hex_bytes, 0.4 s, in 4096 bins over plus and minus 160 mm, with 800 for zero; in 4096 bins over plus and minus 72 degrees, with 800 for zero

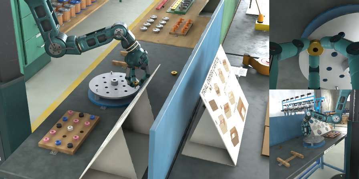R 17 862 1540, 0 100 0, -98 0 19, 20, tips 0 -17 152, 17 10 152, -16 9 151. Base. Camera 940, 1 50 86, 100 -1 0

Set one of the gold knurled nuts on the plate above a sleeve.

80480585D800800800F70800800800800800800800800800800800800
